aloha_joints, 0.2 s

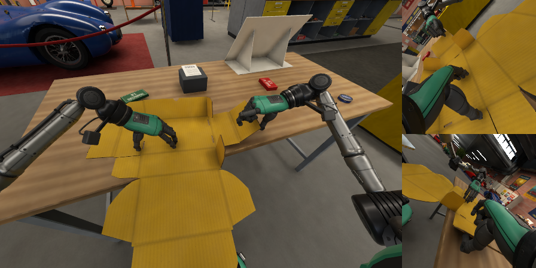R joints 38 42 -6 92 106 -95 -68, 491 -223 846, 0 42 -91, 0 91 42, 33, tips 15 13 109, 15 80 110, 6 43 74, -10 40 66, -21 39 59. L joints 57 40 -44 104 84 -79 -45, 487 81 795, 2 -3 -100, 0 100 -3, 96, tips 15 10 123, 21 -105 124, 4 -107 126, -13 -107 122, -28 -104 102. Torso joints 156. Base. Head -9 35. Camera 187 -12 1192, 64 -12 -76, -15 -99 4
[0.991, 0.697, -0.761, 1.809, 1.474, -1.378, -0.780, 1.00, 0.015, 0.010, 0.123, 0.021, -0.105, 0.124, 0.004, -0.107, 0.126, -0.013, -0.107, 0.122, -0.028, -0.104, 0.102, 0.662, 0.737, -0.104, 1.611, 1.856, -1.651, -1.186, 0.35, 0.015, 0.013, 0.109, 0.015, 0.080, 0.110, 0.006, 0.043, 0.074, -0.010, 0.040, 0.066, -0.021, 0.039, 0.059, 0.156, 0.000, 0.000, 0.000, -0.150, 0.619]

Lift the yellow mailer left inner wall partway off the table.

[1.004, 0.677, -0.798, 1.785, 1.436, -1.395, -0.765, 1.00, 0.016, 0.008, 0.123, 0.021, -0.105, 0.124, 0.001, -0.114, 0.126, -0.013, -0.107, 0.122, -0.028, -0.104, 0.102, 0.788, 0.715, -0.181, 1.672, 1.809, -1.645, -1.033, 0.34, 0.015, 0.013, 0.109, 0.015, 0.080, 0.110, 0.006, 0.044, 0.075, -0.010, 0.040, 0.066, -0.021, 0.039, 0.059, 0.155, 0.000, 0.000, 0.000, -0.150, 0.619]
